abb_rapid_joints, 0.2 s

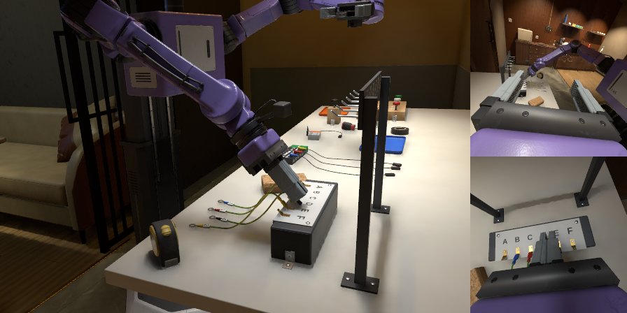R joints 116 57 30 86 87 18 20, 649 -418 89, 65 8 -75, 12 -99 0, 4. L joints 127 34 39 73 64 -94 106, 565 95 425, -17 -98 -7, -99 17 2, 94. Torso joints 759. Camera 898 -1021 354, -51 81 -29, 85 52 -4
T_ROB_R: MoveAbsJ [116.5,56.8,30.0,85.7,86.8,17.8,20.1], vmax, fine, tool0;
T_ROB_R: g_MoveTo 4.3;
T_ROB_L: MoveAbsJ [126.7,34.2,39.3,73.5,64.4,-93.8,105.5], vmax, fine, tool0;
T_ROB_L: g_MoveTo 94.0;
Set_torso [759.3];

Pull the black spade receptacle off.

T_ROB_R: MoveAbsJ [116.5,56.9,30.0,85.8,86.9,17.9,19.9], vmax, fine, tool0;
T_ROB_R: g_MoveTo 18.3;
T_ROB_L: MoveAbsJ [126.6,34.2,39.4,73.4,64.5,-93.9,105.6], vmax, fine, tool0;
